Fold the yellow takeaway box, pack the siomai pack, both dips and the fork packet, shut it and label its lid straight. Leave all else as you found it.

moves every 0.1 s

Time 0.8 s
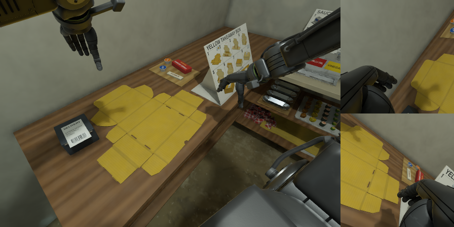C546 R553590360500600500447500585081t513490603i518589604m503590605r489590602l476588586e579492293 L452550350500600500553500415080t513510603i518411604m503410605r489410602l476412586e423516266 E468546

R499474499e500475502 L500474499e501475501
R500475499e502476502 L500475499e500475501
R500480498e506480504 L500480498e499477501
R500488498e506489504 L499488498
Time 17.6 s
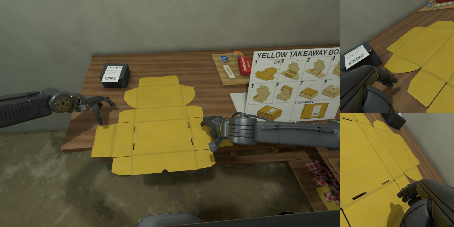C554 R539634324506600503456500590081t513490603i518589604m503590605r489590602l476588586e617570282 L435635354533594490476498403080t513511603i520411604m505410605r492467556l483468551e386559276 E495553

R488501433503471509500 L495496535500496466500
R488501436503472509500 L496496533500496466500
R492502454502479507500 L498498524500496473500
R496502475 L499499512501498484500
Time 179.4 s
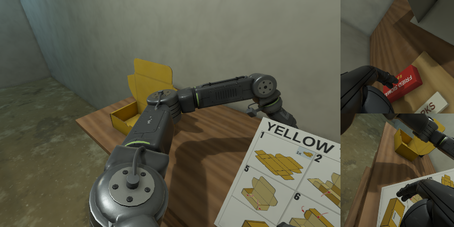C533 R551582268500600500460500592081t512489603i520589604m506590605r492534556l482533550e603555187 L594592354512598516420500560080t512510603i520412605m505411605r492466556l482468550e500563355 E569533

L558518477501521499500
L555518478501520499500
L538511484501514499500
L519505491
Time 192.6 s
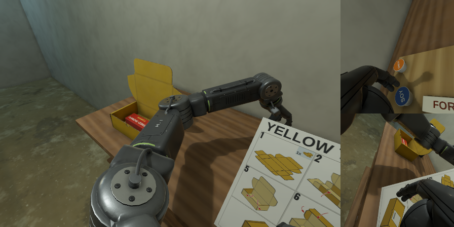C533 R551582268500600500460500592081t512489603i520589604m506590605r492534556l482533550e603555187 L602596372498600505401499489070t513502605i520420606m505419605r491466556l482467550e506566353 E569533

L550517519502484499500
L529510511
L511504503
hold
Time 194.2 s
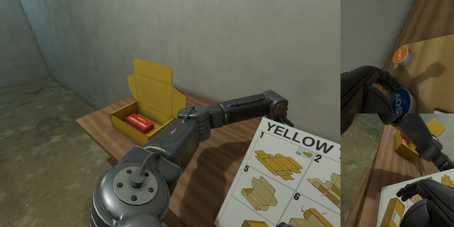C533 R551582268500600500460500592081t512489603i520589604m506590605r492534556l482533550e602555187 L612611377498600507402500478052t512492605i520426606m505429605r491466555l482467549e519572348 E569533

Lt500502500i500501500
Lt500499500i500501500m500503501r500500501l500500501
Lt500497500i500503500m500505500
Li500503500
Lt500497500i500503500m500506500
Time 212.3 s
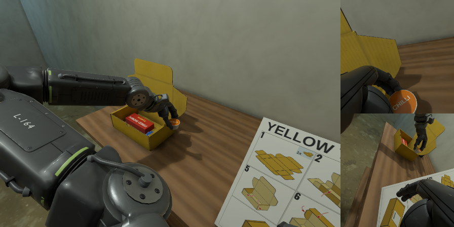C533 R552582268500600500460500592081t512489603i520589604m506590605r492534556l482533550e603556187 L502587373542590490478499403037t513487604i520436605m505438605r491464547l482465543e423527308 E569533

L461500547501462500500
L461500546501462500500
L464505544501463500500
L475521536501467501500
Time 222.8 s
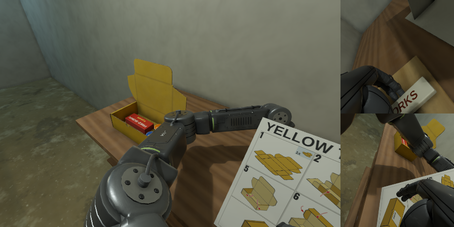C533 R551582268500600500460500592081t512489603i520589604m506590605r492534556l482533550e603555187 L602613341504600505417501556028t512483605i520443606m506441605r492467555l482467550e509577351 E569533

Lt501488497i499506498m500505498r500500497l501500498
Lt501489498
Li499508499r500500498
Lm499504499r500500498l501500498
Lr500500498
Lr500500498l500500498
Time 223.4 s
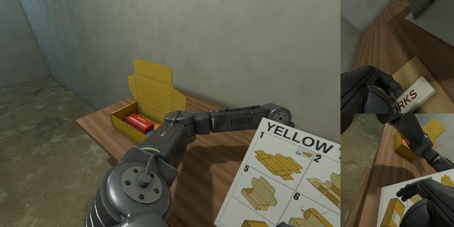C533 R551582268500600500460500592081t512489603i520589604m506590605r492534556l482533550e603555187 L602613341504600505417501556026t512481604i520443606m505442605r492467551l483467547e509577351 E569533

L499499500
L499483500m500504499r500500498l500500498
L497465502
L486453509501494500500e490479508
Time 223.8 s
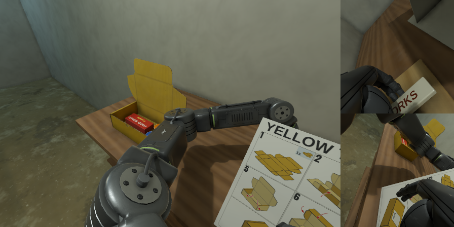C533 R551582268500600500460500592081t512489603i520589604m506590605r492534556l482533550e602555187 L602608341504600505417500556025t512481605i520444606m505443605r492467549l482467545e509575351 E569533

L474454517500488500500t502490498r500499498l500499499e475476512
L461461527500482500500e460478513
L453468533500479500500
L448473534500477500500
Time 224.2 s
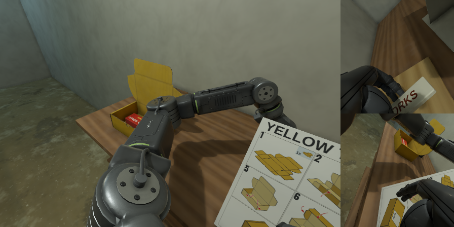C533 R551582268500600500460500592081t512489603i520589604m506590605r492534556l482533550e603555187 L588593351503600506407501537025t513482605i520444606m505443605r492466548l482466544e496567355 E569533

L445477531500477500500
L440482522500480501500t501490498r499499499l500499499
L436487513500483501500
L432493502500487501500
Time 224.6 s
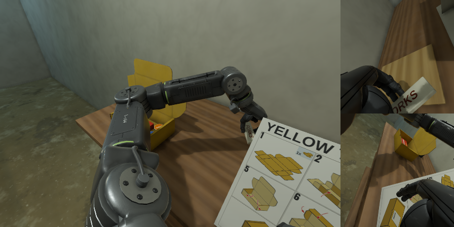C533 R551582268500600500460500592081t512489603i520589604m506590605r492534556l482533550e603556187 L567587359502600507401501513025t513481605i520444606m505443605r491465547l482465543e474559355 E569533

L431497496499490501500
L431499492499491501500e432464471
L431500491499491501500
L431500491499491500500
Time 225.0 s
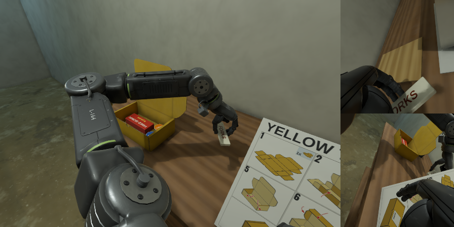C533 R552583268500600500460500592081t512489603i520589604m506590605r492534556l482533550e603556187 L546587357501600507400501503025t513481605i520444606m505443605r491465547l482465543e449547345 E569533

L431500491499492500500
L431500492499491500500
L432500495499490501500
L434500506500487501500
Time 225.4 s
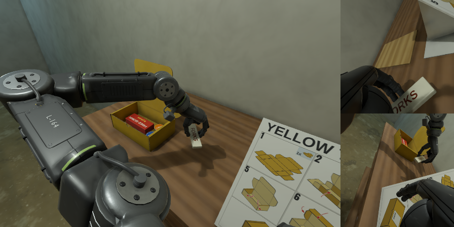C533 R552583268500600500460500592081t512489603i520589604m506590605r492534556l482533550e603556187 L519587355500600507401501490025t513481605i520444606m505443605r491465547l482465543e429539326 E569533

L437501518500485501500
L442503532500482501500
L447504542499480501500
L451504549500478501500
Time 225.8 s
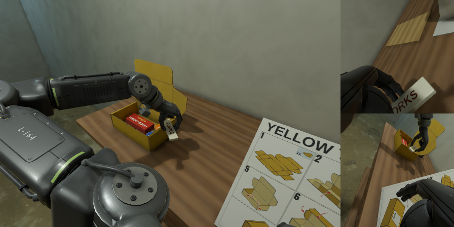C533 R552583268500600500460500592081t512489603i520589604m506590605r492534556l482533550e603556187 L499588366499600506405501468025t513481605i520444606m505443605r491465547l482465543e420538312 E569533

L452503551500478501500
L453503551500478501500
L453503550501478501500
L453504550501477501500
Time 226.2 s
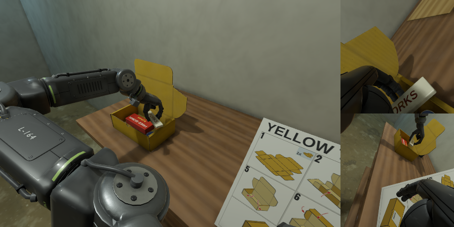C533 R552583268500600500460500592081t512489603i520589604m506590605r492534556l482533550e603556187 L483590384497600505417500444025t513481605i520444606m505443605r491465547l482465543e420538311 E569533

L453504551501477501500
L454507550501478501500
L457513546501480501500
L469529532501486501500
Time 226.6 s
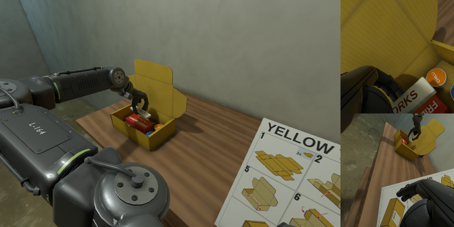C533 R552583268500600500460500592081t512489603i520589604m506590605r492534556l482533550e603556187 L468593401496600503434500425025t513481605i520444606m505443605r491465547l482465543e422539315 E569533

L483543517501492501500
L493542505
L498531501
L499516499
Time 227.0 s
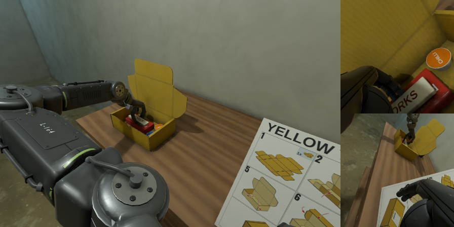C533 R552583268500600500460500592081t512489603i520589604m506590605r492534556l482533550e603556187 L465607403495600504437500422025t513482605i520444606m505443605r491465547l482465543e423543319 E569533

hold
hold
hold
L499500500500500500500
hold
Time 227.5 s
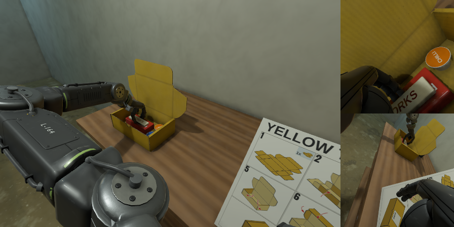C533 R552583268500600500460500592081t512489603i520589604m506590605r492534556l482533550e603556187 L465607404496600504437501422025t512482605i520444606m505443605r491465547l482465543e423544319 E569533

hold
L500500499
L500499499500500500500
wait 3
Lt501490498i499506498m500502499r500499500
Lt500495499i499503499m500501500
Lt500501500i500499500m499500500r500501500
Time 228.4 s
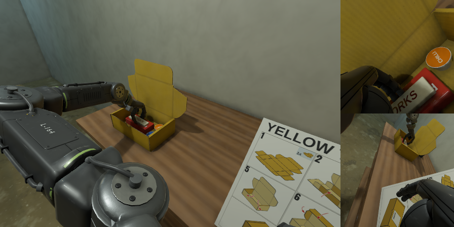C533 R552583268500600500460500592081t512489603i520589604m506590605r492534556l482533550e603556187 L465607404496600504437501422026t512482605i520443606m505443605r491464547l482465543e423544319 E569533

L499499499m500499500r500501500
Lt500502500i500498500m500498500
Lt500502500i500498500m500497500
Lt500503500i500496500m500496500
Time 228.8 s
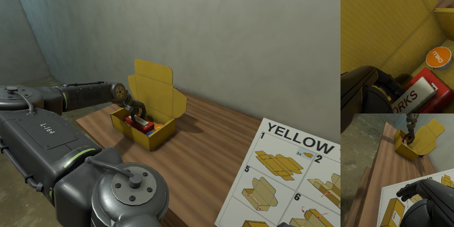C533 R552583268500600500460500592081t512489603i520589604m506590605r492534556l482533550e603556187 L465607404496600504437501422031t512485605i520441606m505440605r491465547l482465543e423544319 E569533

Lt501504500i500492500m500496500r500500503l500501502
Lt501501500i500494500m500497500l500501504
Li500497499r500501506
hold
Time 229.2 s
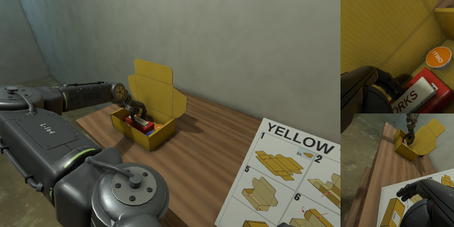C533 R552583268500600500460500592081t512489603i520589604m506590605r492534556l482533550e603556187 L465607404496600504437501422037t513486605i520435605m505437605r491466552l481466546e423544319 E569533

Lt500499500r500500502l501501503
Lr500500502
hold
Lr500500502l500500501
Ll500500501
hold
R499498499 L500497499
R499493499e500493501 L500492499e500494500
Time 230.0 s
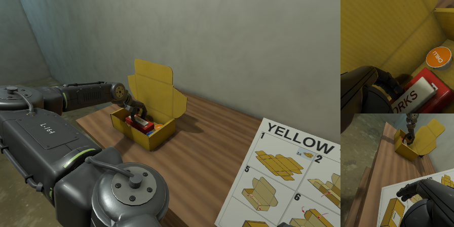C533 R552583268500600500460500592081t512489603i520589604m506590605r492534556l482533550e603556187 L465606404496600504437501422037t513486605i520436605m505436605r492466555l482468550e423544319 E569533

R500485499e500486501 L500485499e500486500
R500478498e500478500 L499478498e500479500
R500472498e500474501 L499471498e500475499
R499471498e500473501 L499470499e500475499
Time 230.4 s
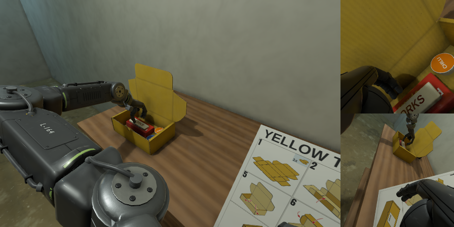C533 R552582268500600500460500592081t512489603i520589604m506590605r492534556l482533550e603555187 L465606404496600504437501422037t513486605i520436605m505436605r492466555l482468550e423543318 E569533

R499473499e500475502 L500473499e500477500
R499476499e500477501 L499476499e500477501
R500474499e500475501 L500474499e500475500
R500473499e500474501 L499473499e500475500
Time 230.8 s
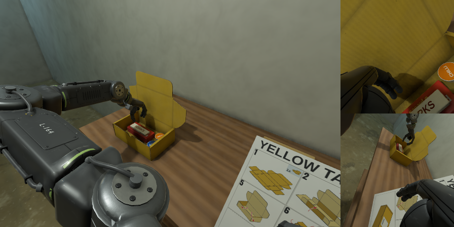C533 R552581268500600500460500592081t512489603i520589604m506590605r492534556l482533550e603555187 L465605404496600504437501422037t513486605i520436605m505436605r492466555l482468550e423543318 E569533

R500475498e500475501 L500474499e500476500
R499475498e500475501 L499474498e500476500
R499477499e500476501 L500476499e500476501
R499474499e500474501 L499474499e500475500
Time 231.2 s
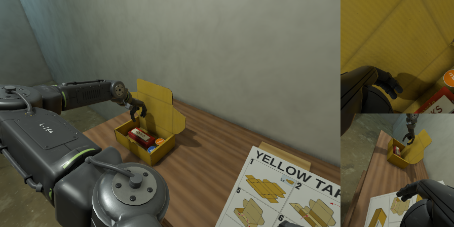C533 R552581268500600500460500592081t512489603i520589604m506590605r492534556l482533550e603555187 L465605404496600504437501422037t513486605i520436605m505436605r492466555l482468550e423543318 E569533

R500475499e500475501 L499474499e500475501
R500473498e500474501 L499473498e500474500
R500475498e500475500 L500475498e500475501
R499480498e500477500 L500479498e501476502
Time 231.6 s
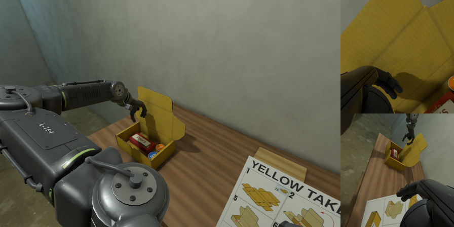C533 R552581268500600500460500592081t512489603i520589604m506590605r492534556l482533550e603555187 L465605404496600504437501422037t513486605i520436605m505436605r492466555l482468550e423543318 E569533

R499488499 L500487499e501484502
R499494499
hold
hold
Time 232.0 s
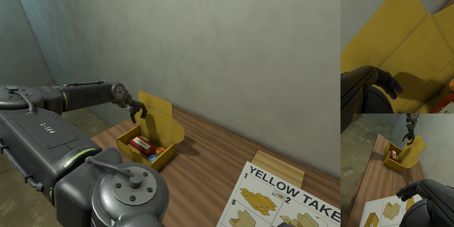C533 R552582268500600500460500592081t512489603i520589604m506590605r492534556l482533550e603556186 L465607404496600504437501422037t513486605i520436605m505436605r492466555l482468550e423543319 E569533

hold
hold
B499502501
B498506504
B496512508
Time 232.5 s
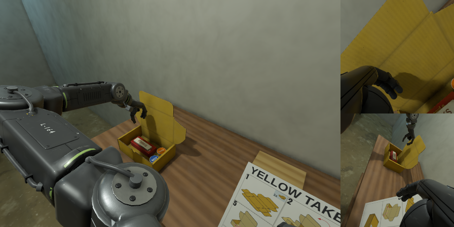C533 R552582268500600500460500592081t512489603i520589604m506590605r492534556l482533550e603555187 L464606404496600504437501422037t513486605i520435605m505436605r492466555l482468550e423543319 E569533

B493520512
B490527516
B488533520
B485538524
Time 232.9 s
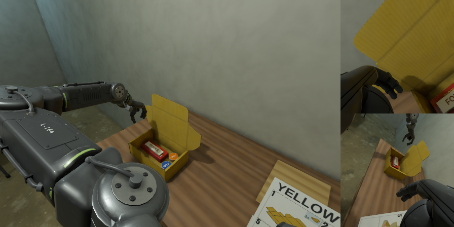C533 R552582268500600500460500592081t512489603i520589604m506590605r492534556l482533550e604555184 L464606404496600504437501422037t513486605i520435605m505436605r492466555l482468550e425544318 E569533

B483543528
B481548531
B480552533
B479555535
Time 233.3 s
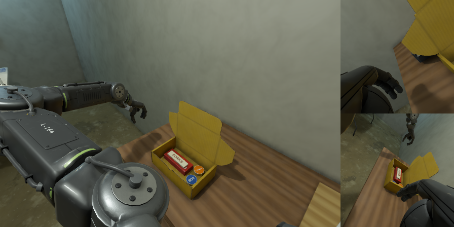C533 R552582268500600500460500592081t512489603i520589604m506590605r492534556l482533550e604555183 L464606404496600504437501422037t513486605i520435605m505436605r492466555l482468550e426544317 E569533

B477558537
B476560538
B476561539
B476562539
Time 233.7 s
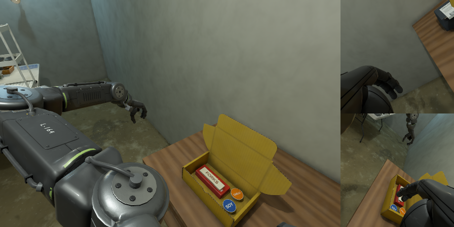C533 R552582268500600500460500592081t512489603i520589604m506590605r492534556l482533550e605555182 L465607404496600504437501422037t513486605i520435605m505436605r492466555l482468550e426543317 E569533

B476561539
B476560538
B477558537
B478556536
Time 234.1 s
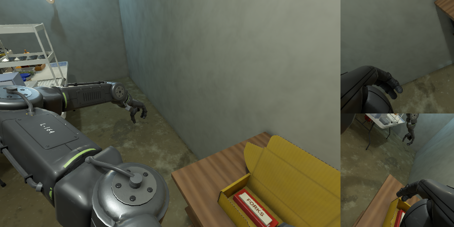C534 R552582267500600500460500592081t512489603i520589604m506590605r492534556l482533550e605555182 L465607403496600504437501422037t513486605i520435605m505436605r492466555l482468550e426543317 E569533

B479553534
L500498498 B481549531
B483544527
B485539524
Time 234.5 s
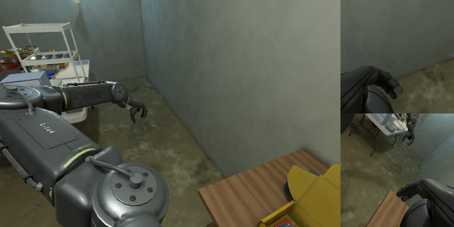C534 R552582267500600500460500592081t512489603i520589604m506590605r492534556l482533550e605555183 L465607403496600504437501422037t513486605i520435605m505436605r492466555l482468550e426543317 E569533

B487533521
B490527518
B493521513
B495514509
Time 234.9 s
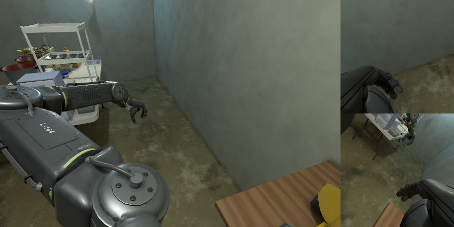C534 R552582267500600500460500592081t512489603i520589604m506590605r492534556l482533550e604555184 L465607403496600504437501422037t513486605i520435605m505436605r492466555l482468550e424543317 E569533

B497507504
hold
hold
hold
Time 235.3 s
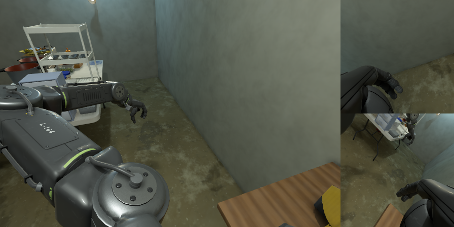C533 R552582267500600500460500592081t512489603i520589604m506590605r492534556l482533550e603556186 L465606403496600504437501422037t513486605i520435605m505436605r492466555l482468550e423543318 E569533

hold
hold
hold
hold
